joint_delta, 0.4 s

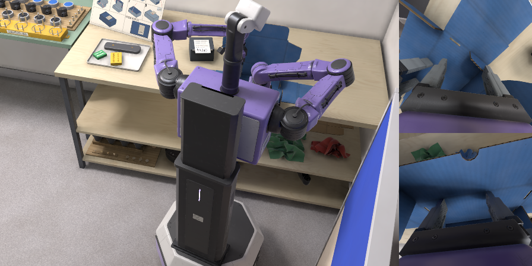R joints 109 24 65 120 -90 -75 110, 448 -8 759, 42 10 -90, -24 97 0, 84. L joints 100 41 83 104 -50 -107 48, 491 132 824, 2 1 -100, 74 67 2, 76. Torso joints 582. Base. Camera -1126 -387 2081, 65 27 -71, 42 -90 4

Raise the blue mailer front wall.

R538525533588531503538460 L491500500491507503489499 B500500500
